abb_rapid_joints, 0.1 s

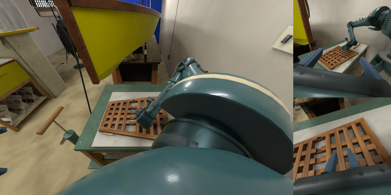R joints 69 68 -122 133 11 -101 -40, 324 -389 74, 45 -64 -63, -82 -57 0, 30. L joints 36 28 -18 89 -58 89 -78, 446 97 294, -25 -97 -7, -94 26 -21, 110. Torso joints 419. Base. Head -53 43. Camera 79 -66 571, 44 -58 -69, -80 -60 0
T_ROB_R: MoveAbsJ [69.3,67.6,-121.5,133.4,10.8,-101.1,-39.7], vmax, fine, tool0;
T_ROB_R: g_MoveTo 30.0;
T_ROB_L: MoveAbsJ [35.5,27.9,-18.3,88.5,-58.0,89.2,-77.5], vmax, fine, tool0;
T_ROB_L: g_MoveTo 110.0;
Set_torso [418.9];
Set_base [0.0,0.0,0.0];
Set_head [-53.0,43.4];

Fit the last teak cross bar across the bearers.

T_ROB_R: MoveAbsJ [70.3,72.6,-120.3,136.0,15.6,-103.1,-37.1], vmax, fine, tool0;
T_ROB_L: MoveAbsJ [35.6,27.9,-18.3,88.6,-58.0,89.2,-77.4], vmax, fine, tool0;
Set_torso [418.0];
